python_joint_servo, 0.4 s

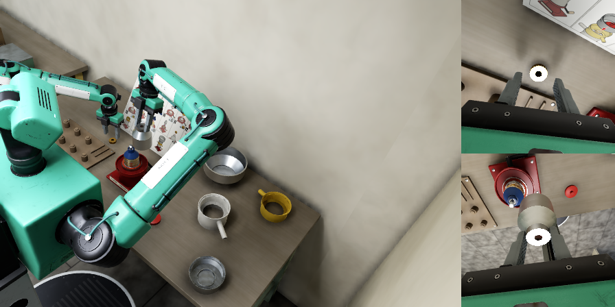R joints 119 7 -103 87 -46 89 -107, 480 69 317, -27 -3 -96, 2 -100 2, 37. L joints 86 62 -102 102 85 -75 57, 563 371 37, 0 0 -100, 28 -96 0, 52. Torso joints 570. Base. Camera -201 -720 1171, 63 38 -67, 62 -77 15
right.servo_j([2.084, 0.122, -1.794, 1.521, -0.799, 1.560, -1.866])
right.gripper.move(0.037)
left.servo_j([1.510, 1.075, -1.778, 1.784, 1.484, -1.317, 1.003])
left.gripper.move(0.052)
torso.move(0.570)
base.move(0.000, 0.000, 0.000)

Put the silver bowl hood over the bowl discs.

right.servo_j([2.003, -0.029, -1.829, 1.446, -0.846, 1.462, -1.828])
right.gripper.move(0.027)
left.servo_j([1.511, 1.074, -1.777, 1.787, 1.485, -1.320, 1.007])
